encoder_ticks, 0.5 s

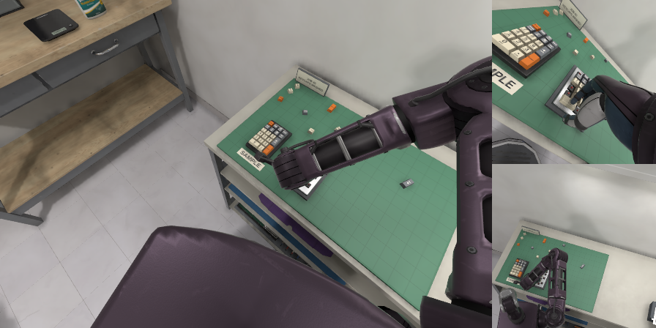R joints 97 4 -133 123 51 -76 150, 372 7 57, -11 4 -99, 95 -30 -11, 13, tips 12 22 104, 12 58 106, 6 36 62, -9 34 55, -18 33 50. Torso joints 735. Base. Camera 108 26 586, 42 19 -89, 42 -91 0
3154,2093,539,3445,2633,1178,3750,13,12,22,104,12,58,106,6,36,62,-9,34,55,-18,33,50,735,0,0,2048

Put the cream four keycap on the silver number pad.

3167,2141,525,3302,2652,1229,3659,12,12,22,104,12,57,105,5,36,61,-9,34,55,-18,33,50,737,0,0,2048
